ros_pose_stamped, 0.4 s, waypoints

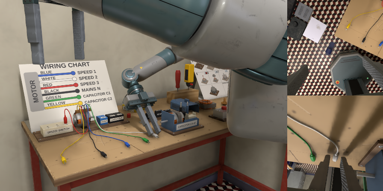R 411 -243 822, -59 40 -70, -57 -82 0, 25. L 501 147 1133, 0 0 -100, 0 -100 0, 128. Base. Camera 100 611 1174, 37 -90 -22, -92 -38 0
right_pose: {position: {x: 0.4110, y: -0.2434, z: 0.8221}, orientation: {x: -0.881, y: 0.274, z: 0.368, w: 0.113}}
right_gripper: {position: 0.0246}
left_pose: {position: {x: 0.5005, y: 0.1467, z: 1.1328}, orientation: {x: -1.000, y: -0.001, z: 0.001, w: 0.001}}
left_gripper: {position: 0.1280}
base: {forward: 0.0000, left: 0.0000, turn_left: 0.000}

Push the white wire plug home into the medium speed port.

right_pose: {position: {x: 0.4112, y: -0.2432, z: 0.8191}, orientation: {x: -0.884, y: 0.268, z: 0.367, w: 0.110}}
left_pose: {position: {x: 0.5003, y: 0.1469, z: 1.1329}, orientation: {x: -1.000, y: -0.001, z: 0.000, w: 0.000}}
base: {forward: 0.0007, left: -0.0004, turn_left: 0.000}
